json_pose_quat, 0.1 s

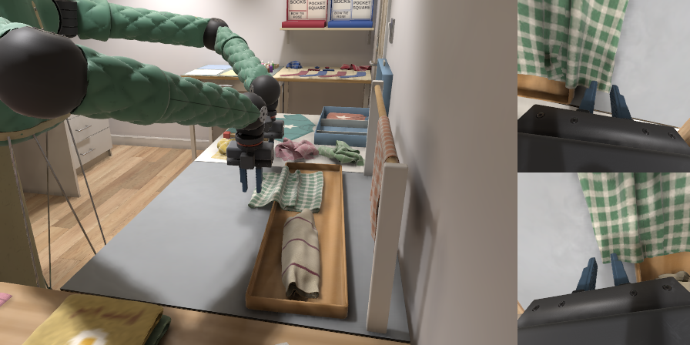R 740 -92 54, 1 14 -99, 100 -6 0, 26. L 751 110 53, -1 -8 -100, -100 6 0, 25. Base. Camera 875 -1063 494, -11 92 -38, 99 12 -1
{"right": {"position": [0.740, -0.092, 0.054], "rotation": [0.047, -0.728, -0.683, -0.048], "gripper": 0.026}, "left": {"position": [0.751, 0.110, 0.053], "rotation": [0.030, 0.685, -0.727, 0.025], "gripper": 0.025}, "base": [0.000, 0.000, 0.000]}

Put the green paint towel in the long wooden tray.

{"right": {"position": [0.738, -0.091, 0.052], "rotation": [0.046, -0.727, -0.683, -0.053]}, "left": {"position": [0.750, 0.111, 0.052], "rotation": [0.028, 0.686, -0.727, 0.025]}}
